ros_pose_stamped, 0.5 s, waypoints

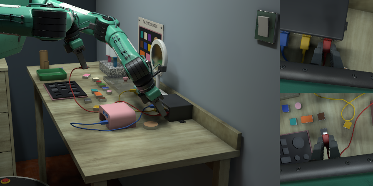R 409 115 171, 27 22 -94, 61 -79 0, 13. L 764 32 36, 40 32 -86, 61 -79 -2, 17. Base. Camera 1085 -1415 578, -26 92 -30, 96 28 2
right_pose: {position: {x: 0.4092, y: 0.1155, z: 0.1705}, orientation: {x: -0.931, y: -0.317, z: -0.168, w: 0.059}}
right_gripper: {position: 0.0128}
left_pose: {position: {x: 0.7636, y: 0.0321, z: 0.0360}, orientation: {x: -0.913, y: -0.310, z: -0.248, w: 0.093}}
left_gripper: {position: 0.0168}
base: {forward: 0.0000, left: 0.0000, turn_left: 0.000}

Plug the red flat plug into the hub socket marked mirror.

right_pose: {position: {x: 0.4096, y: 0.1158, z: 0.1704}, orientation: {x: -0.931, y: -0.318, z: -0.167, w: 0.059}}
right_gripper: {position: 0.0000}
left_pose: {position: {x: 0.7751, y: 0.0435, z: 0.0361}, orientation: {x: -0.910, y: -0.313, z: -0.255, w: 0.097}}
left_gripper: {position: 0.0000}
base: {forward: -0.0001, left: -0.0001, turn_left: -0.001}
